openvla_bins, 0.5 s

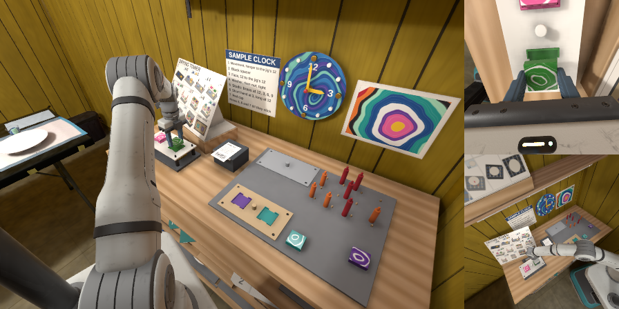R -250 -60 977, -1 79 62, 61 -48 63, 48. Camera 660, -4 -78 -63

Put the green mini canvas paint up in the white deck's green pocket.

125 131 135 128 129 129 99
